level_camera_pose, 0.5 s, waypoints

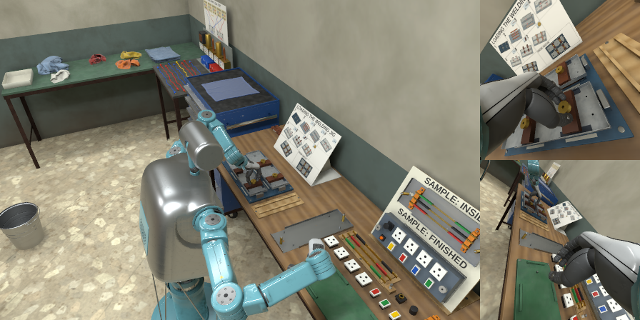R 220 1007 820, 6 97 25, 20 -26 94, 22, tips 15 29 124, 22 65 125, 4 65 125. L 27 1134 1431, 1 100 -1, -75 0 -66, 31, tips 15 -24 125, 23 -70 126, 6 -69 125. Base. Camera 1198, -2 57 82, 100 4 0
R555752455506597525520474594022t500500500i500500500m500500500 L507783608501600499425500434031t500500500i500500500m500500500 B500500500

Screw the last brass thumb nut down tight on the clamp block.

L507784608500600500425500434021t500494500i501506500m500505500
